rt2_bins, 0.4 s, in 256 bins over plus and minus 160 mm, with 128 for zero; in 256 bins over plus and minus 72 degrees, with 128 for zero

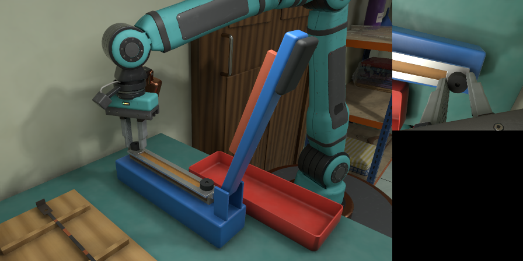R 721 -126 106, 0 0 -100, 58 -81 0, 25. Camera 990 464 442, -54 -72 -43, -80 61 0

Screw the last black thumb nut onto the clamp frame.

0 128 128 128 128 128 96 214
